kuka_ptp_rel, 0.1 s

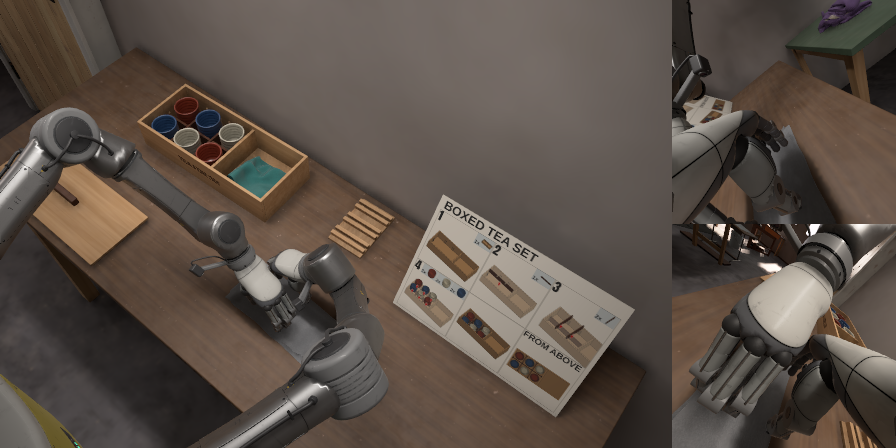R joints 92 37 -123 78 -8 30 88, 646 -15 54, 0 2 -100, 0 100 2, 71, tips 11 7 134, 25 95 135, 7 95 135, -12 95 131. L joints 97 38 -126 95 -6 16 89, 567 -15 53, 0 -2 -100, 0 100 -2, 70, tips 12 -8 134, 25 -94 135, 7 -95 135, -11 -95 131. Torso joints 698. Base. Camera 224 -554 1300, 41 38 -83, 66 -75 -2

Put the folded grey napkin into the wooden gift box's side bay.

R: PTP_REL {A1 -0.29, A2 -0.15, A3 0.04, A4 -0.21, A5 0.01, A6 -0.07, A7 -0.16}
L: PTP_REL {A1 -0.32, A2 -0.13, A3 0.04, A4 -0.18, A5 -0.01, A6 -0.10, A7 -0.16}
L: GRIP(70.6)
